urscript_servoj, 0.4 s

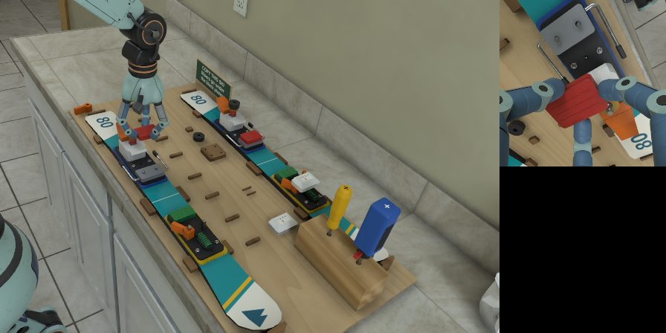R joints -7 2 120 -1 50 -110, 365 42 129, 0 0 -100, -46 89 0, 37, tips 0 -27 146, 21 12 145, -24 14 146. Torso joints 279. Base. Camera -25 -763 750, 53 58 -62, 80 -59 13
servoj([-0.1181, 0.0430, 2.0909, -0.0250, 0.8752, -1.9180])
rq_move(189)
set_thumb([0.000, -0.027, 0.146])
set_index([0.021, 0.012, 0.145])
set_middle([-0.024, 0.014, 0.146])
set_torso([0.279])
set_base([0.000, 0.000, 0.0000])

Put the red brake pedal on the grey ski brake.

servoj([0.0160, 0.0706, 2.2152, -0.0147, 0.7231, -2.0298])
rq_move(216)
set_thumb([0.000, -0.019, 0.144])
set_index([0.014, 0.007, 0.142])
set_middle([-0.015, 0.006, 0.142])
